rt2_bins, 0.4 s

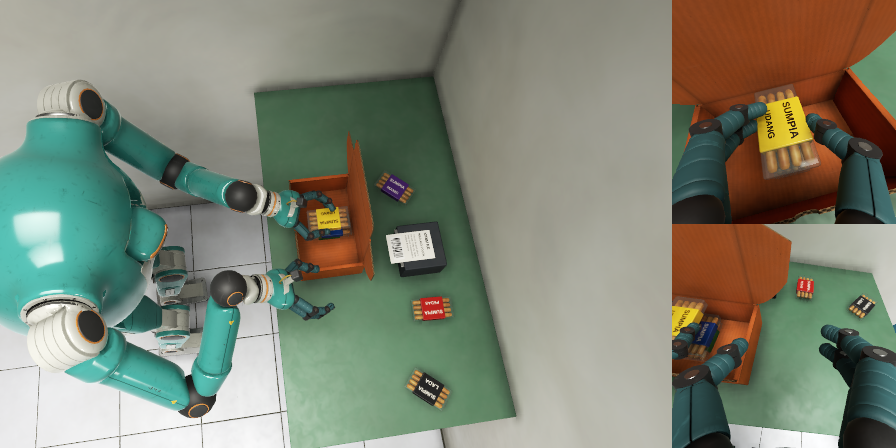R 513 -177 963, 79 3 -61, 12 -99 12, 81, tips 0 -50 146, 12 48 147, -12 48 147. L 560 11 902, 83 -14 -54, -26 -95 -15, 46, tips 0 32 145, 12 -26 146, -12 -36 147. Base. Camera 450 -438 2116, 10 33 -94, 99 -16 5

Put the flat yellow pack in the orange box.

0 128 128 128 128 128 128 91 128 128 128 128 128 128 128 128 128 136 128 95 129 135 128 190 128 131 129 128 128 128 128 123 129 128 128 128
